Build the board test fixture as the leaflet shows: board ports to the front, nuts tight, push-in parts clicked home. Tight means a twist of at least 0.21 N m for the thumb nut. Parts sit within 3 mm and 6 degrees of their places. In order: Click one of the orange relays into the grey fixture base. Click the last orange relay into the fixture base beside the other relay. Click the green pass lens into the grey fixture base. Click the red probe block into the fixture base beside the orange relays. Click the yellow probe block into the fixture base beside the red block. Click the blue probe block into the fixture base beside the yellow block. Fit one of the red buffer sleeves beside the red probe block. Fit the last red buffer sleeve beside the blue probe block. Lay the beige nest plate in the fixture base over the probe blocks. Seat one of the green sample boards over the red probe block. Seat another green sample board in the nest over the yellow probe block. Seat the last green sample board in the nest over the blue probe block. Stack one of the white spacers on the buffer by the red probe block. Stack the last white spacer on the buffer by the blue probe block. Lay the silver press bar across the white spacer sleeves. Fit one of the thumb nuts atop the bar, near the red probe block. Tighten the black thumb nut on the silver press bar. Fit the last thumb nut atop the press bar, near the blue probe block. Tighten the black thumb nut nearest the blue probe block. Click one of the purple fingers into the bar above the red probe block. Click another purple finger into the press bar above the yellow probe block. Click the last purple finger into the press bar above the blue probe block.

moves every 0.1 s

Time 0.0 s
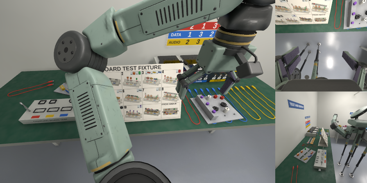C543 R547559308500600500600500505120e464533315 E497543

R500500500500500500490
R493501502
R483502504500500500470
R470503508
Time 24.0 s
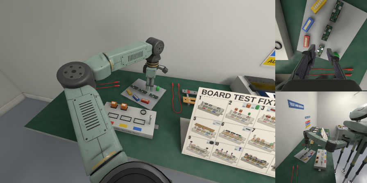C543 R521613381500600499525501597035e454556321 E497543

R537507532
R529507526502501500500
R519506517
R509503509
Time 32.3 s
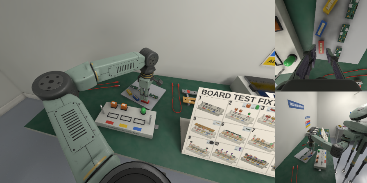C543 R511619364500600500544500590031e439558310 E497543

R500509500
R500517500
R500520501
R500517501
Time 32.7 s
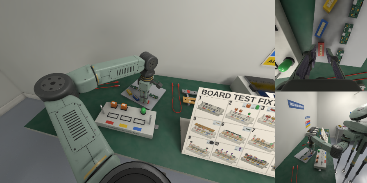C543 R511624364500600500544500590031e439561311 E497543

R500510500
hold
R500500500
R500500500500500500469
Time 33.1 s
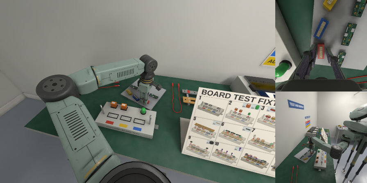C543 R511627364500600500544500590031e438562311 E497543

hold
hold
hold
hold
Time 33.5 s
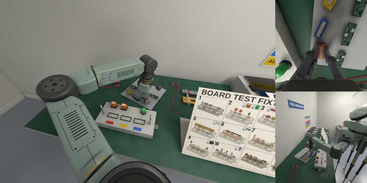C543 R511627364500600500544500590020e438562311 E497543

hold
hold
hold
hold
hold
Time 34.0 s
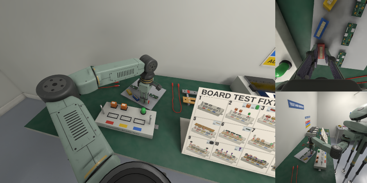C543 R511627364500600500544500590019e438562311 E497543

R500490500
R499479500
R494471496500499500500
R488469492500498500500
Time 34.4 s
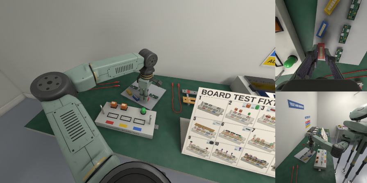C543 R510618363500600500543500590019e438559309 E497543

R478468485500497500500
R469471478500496500500
R464476474500495500500
R461480472499494500500
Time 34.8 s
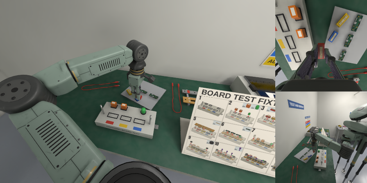C543 R497606354500600501538499593019e429553297 E497543

R460483472498494500500
R460485472499495500500
R458485471499495500500
R459487471499494500500
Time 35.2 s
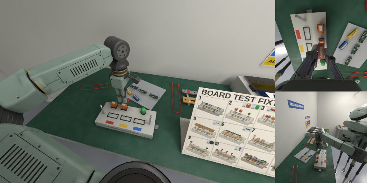C543 R480599342501600501530499595019e419552279 E497543

R460492471499494500500
R463499474499495501500
R475514482
R488528492
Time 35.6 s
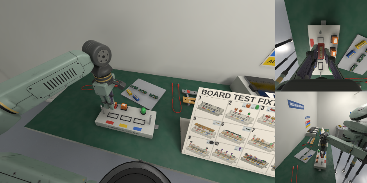C543 R467602333500600500525500597019e413555262 E497543

R496534498500499500500
R499532499
R500526500
R500520500
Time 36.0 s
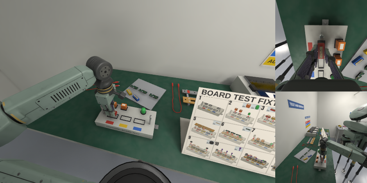C543 R466614333500600500524500597019e412561261 E497543

R500511500
hold
R500500500
hold
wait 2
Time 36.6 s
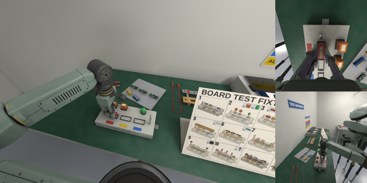C543 R466616333500600500524500597019e411562261 E497543

hold
R500503500500501500500
R500505500
R500506500
R500506500
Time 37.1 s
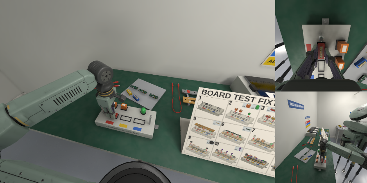C543 R466618333500600500525500597019e411563261 E497543

R500506500
R500506500
R500508500
R500510500
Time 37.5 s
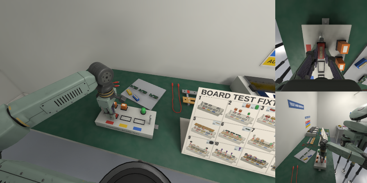C543 R466619333500600501525499597019e411564261 E497543

R500510500
R500509500
R500504500
R499498500
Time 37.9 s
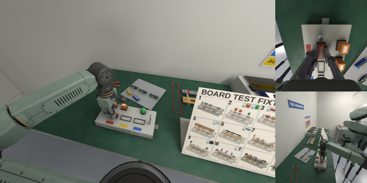C543 R466619333500600500525500597019e411564261 E497543

R499497500
hold
hold
R500497500500500500510
R500497500500500500508
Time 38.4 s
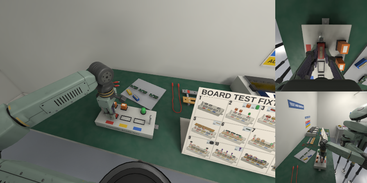C543 R466618333500600500525500597022e411563261 E497543

hold
hold
hold
hold
R500489500
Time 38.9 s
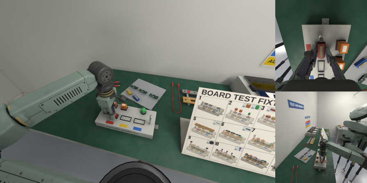C543 R466618333500600500525500597027e411563261 E497543

R500478500
R500471499
R500468500
R500467503500502500500
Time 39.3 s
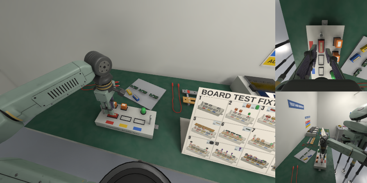C543 R466607333500600500525500597027e412558261 E497543

R502470508500504500503
R508486522499510500500
R514502538499517500504
R516515547500521500500
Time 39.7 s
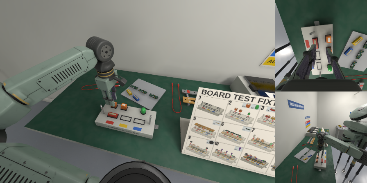C543 R469600342501600499538500592031e415555271 E497543

R516519548501522500500
R517521548501523500500
R517521548501522501500
R517522548501522501500
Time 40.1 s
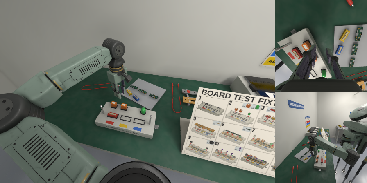C543 R476608362500600499565500576031e422561291 E497543

R516522548501522500500
R515521543501520500500
R513518537501517500500
R509513527502513500500
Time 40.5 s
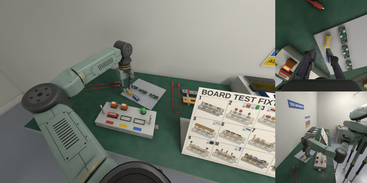C543 R482616380500600499584501554031e433566306 E497543

R506509518502509500500
R503505510
hold
hold
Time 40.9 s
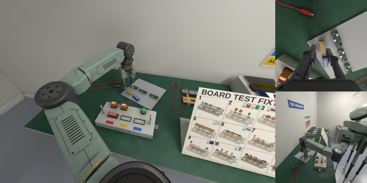C543 R484619385500600500588500547031e435568309 E497543

R500500500500500500500
R500500500
hold
hold
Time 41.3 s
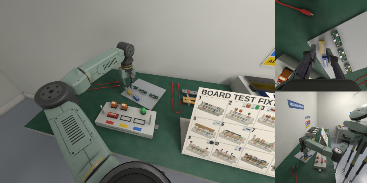C543 R484619385500600500588500547031e435568309 E497543

R500509500
R500517500
R500521500500501500500
R501517500
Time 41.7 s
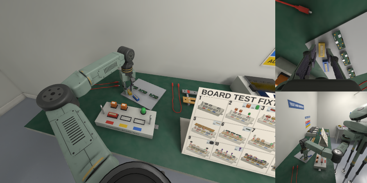C543 R484625385500600500589500546031e435570309 E497543

R501509500
hold
hold
R500500500500500500469
hold
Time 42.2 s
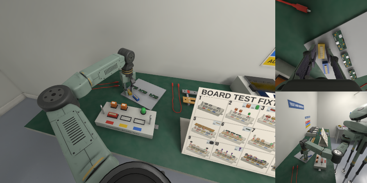C543 R484626385500600500589500546030e435571309 E497543

hold
hold
hold
hold
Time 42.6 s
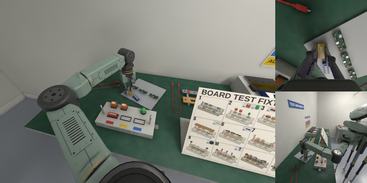C543 R484626385500600500589500546019e435571309 E497543

hold
hold
hold
hold
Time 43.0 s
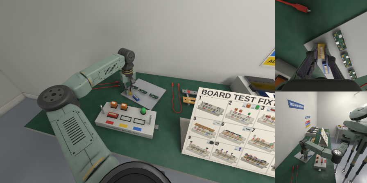C543 R484626385500600500589500546019e435571309 E497543

R500489500
R500478499500499500500
R500470491500496500500
R499469480500491500500
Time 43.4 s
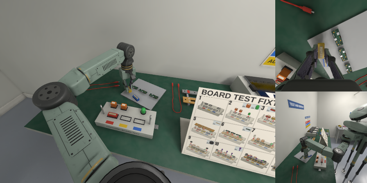C543 R484617382500600500587500550019e435567308 E497543

R499472466500485500500
R499477455499480500500
R499481448499477500500
R499485446499477499500
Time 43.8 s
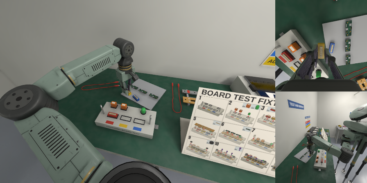C543 R484608363500600501569499573019e427561297 E497543

R500490446499477499500
R499494444498476499500
R499497444498476500500
R499500445499477500500
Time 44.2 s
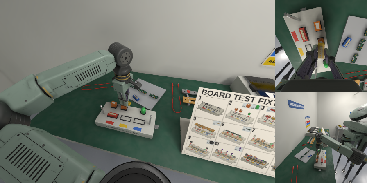C543 R484605340500600501540499591019e419556281 E497543

R500511456499481499500
R500522468499486499500
R500525483498493499500
R500521493499497500500
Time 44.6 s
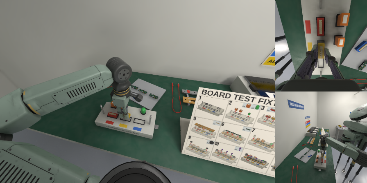C543 R484614328501600500524500597019e415558270 E497543

R501512499
R500504500500500500500
hold
R500500500
